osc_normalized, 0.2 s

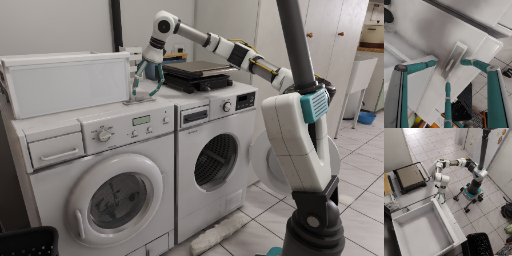R 778 6 924, 37 13 -92, -91 24 -33, 75, tips 0 -42 200, 39 22 200, -39 22 200. Camera -99 724 1215, 59 -71 -38, -77 -64 3

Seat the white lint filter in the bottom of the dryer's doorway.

[0.000, 0.000, 0.000, 0.000, 0.000, 0.000, 0.39, 0.000, 0.052, 0.000, -0.047, -0.023, 0.000, 0.047, -0.025, 0.000]
